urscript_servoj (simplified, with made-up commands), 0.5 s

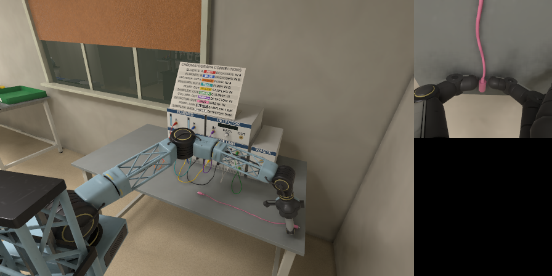R joints 27 80 -81 83 87 66 -102, 383 -799 5, 4 -31 -95, 99 -14 8, 16, tips 0 -21 156, 30 125 157, 0 19 160, -30 125 157. Torso joints 396. Base. Camera -340 -492 774, 88 13 -45, 16 -99 4
servoj([0.4758, 1.3949, -1.4192, 1.4438, 1.5217, 1.1553, -1.7807])
rq_move(228)
set_thumb([0.000, -0.021, 0.156])
set_index([0.030, 0.125, 0.157])
set_middle([0.000, 0.019, 0.160])
set_ring([-0.030, 0.125, 0.157])
set_torso([0.396])
set_base([0.000, 0.000, 0.0000])

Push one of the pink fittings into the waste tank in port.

servoj([0.4745, 1.3968, -1.4140, 1.4454, 1.5271, 1.1524, -1.7817])
rq_move(251)
set_thumb([0.000, -0.015, 0.158])
set_index([0.030, 0.124, 0.156])
set_middle([0.000, 0.009, 0.160])
set_ring([-0.030, 0.124, 0.156])
set_base([0.000, 0.000, 0.0002])
